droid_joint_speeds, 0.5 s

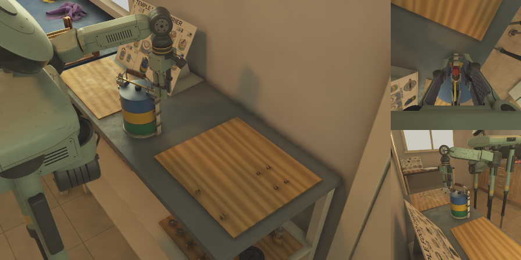R joints -83 108 73 105 68 101 43, 630 204 987, 0 0 -100, -94 -35 0, 27. Torso joints 613. Base. Camera 36 -776 1742, 46 63 -63, 80 -59 0

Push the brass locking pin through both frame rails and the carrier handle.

[0.18, 0.15, -0.09, -0.13, -0.14, 0.08, -0.13, 0.77, 0.000, 0.000, 0.000, 0.000]
